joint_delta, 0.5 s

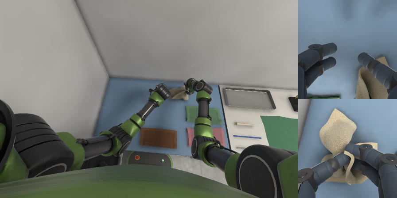R joints 7 10 79 35 -47 124, 634 -235 898, 24 0 -97, -82 -53 -20, 0, tips 0 -5 141, 12 5 144, -12 7 144. L joints -34 12 79 -26 -56 -140, 545 -34 898, 5 0 -100, 100 -2 5, 30, tips 0 24 145, 12 -23 146, -12 -24 146. Torso joints 767. Base. Head 6 63. Camera 96 5 1752, 45 5 -89, 10 -99 0

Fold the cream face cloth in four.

R500500501500500500500t500520487i500483491m500481490 L538654231610666314497t500499501i500502500m500502500 B500500500 E501500
